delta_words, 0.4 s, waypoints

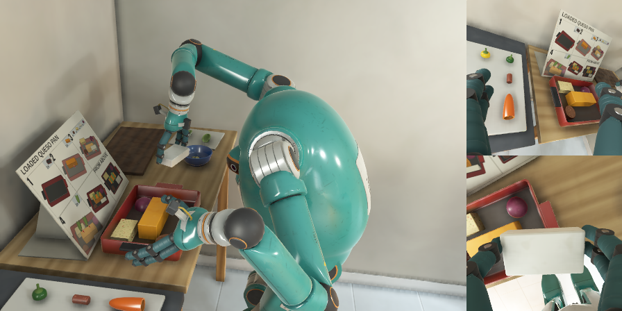R -173 640 1288, -19 98 10, 45 0 89, 95, tips 0 -58 146, 12 54 147, -12 54 147. L -149 570 788, -79 37 48, 32 -41 85, 126, tips 0 75 145, 12 -74 147, -12 -74 147. Base. Camera 824, 2 45 89, 100 -3 0

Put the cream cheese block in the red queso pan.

R right 32 down 90 near 81 ccw 19 close 15t500511501i500492500m500492500 L right 0 tipaway 0t500500500 B500500500
